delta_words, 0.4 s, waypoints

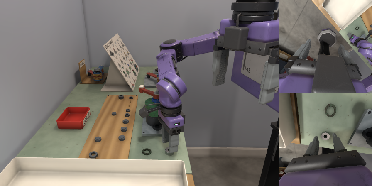R 90 470 624, 0 100 0, -31 0 95, 46. L 190 167 395, 0 100 0, -51 0 86, 94. Base. Camera 500, -1 41 91, 100 3 0

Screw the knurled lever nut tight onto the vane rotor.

R left 1 down 25 away 1 L right 0 B500500500
